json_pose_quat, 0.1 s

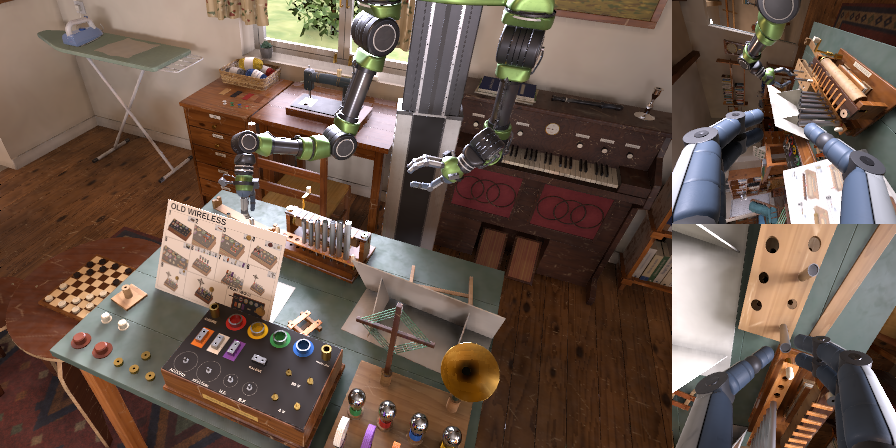R 378 -578 177, -4 0 -100, -99 -15 4, 22, tips 0 -20 145, 12 19 146, -12 19 147. L 316 -43 357, 12 -96 -27, -9 26 -96, 44, tips 0 31 145, 12 -31 147, -12 -30 147. Base. Camera 1523 -110 1133, -76 -11 -64, -17 99 3
{"right": {"position": [0.378, -0.578, 0.177], "rotation": [0.014, 0.758, -0.652, -0.014], "gripper": 0.022, "thumb": [0.000, -0.020, 0.145], "index": [0.012, 0.019, 0.146], "middle": [-0.012, 0.019, 0.147]}, "left": {"position": [0.316, -0.043, 0.357], "rotation": [0.021, -0.071, 0.793, -0.605], "gripper": 0.044, "thumb": [0.000, 0.031, 0.145], "index": [0.012, -0.031, 0.147], "middle": [-0.012, -0.030, 0.147]}, "base": [0.000, 0.000, 0.000]}

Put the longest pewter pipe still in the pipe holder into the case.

{"right": {"position": [0.378, -0.577, 0.170], "rotation": [0.016, 0.758, -0.652, -0.011]}, "left": {"index": [0.012, -0.030, 0.146]}}
